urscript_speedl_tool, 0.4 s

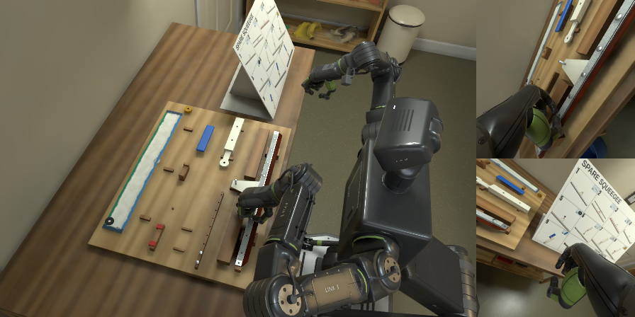R 290 856 923, -1 100 -1, -89 0 46, 7, tips 17 31 106, 18 63 108, 6 43 74, -10 40 66, -22 39 60. L 65 902 483, -15 93 -34, 89 -3 -46, 0, tips 17 -35 106, 19 -54 108, 7 -45 66, -10 -41 59, -22 -41 53. Base. Camera 945, 3 79 61, 100 -4 0

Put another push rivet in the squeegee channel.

speedl(in_tool([0.000, 0.000, 0.000, 0.00, 0.00, 0.00]), a=5) # right
rq_move(234) # right
set_thumb([0.000, 0.000, 0.000]) # right
set_index([0.000, 0.000, 0.000]) # right
set_middle([0.000, 0.000, 0.000]) # right
set_ring([0.000, 0.000, 0.000]) # right
set_little([0.000, 0.000, 0.000]) # right
speedl(in_tool([0.002, -0.001, 0.004, 0.00, 0.00, 0.00]), a=5) # left
rq_move(254) # left
set_thumb([0.000, 0.000, 0.000]) # left
set_index([0.000, 0.000, 0.000]) # left
set_middle([0.000, 0.000, 0.000]) # left
set_ring([0.000, 0.000, 0.000]) # left
set_little([0.000, 0.000, 0.000]) # left
set_base([0.000, 0.000, 0.000])
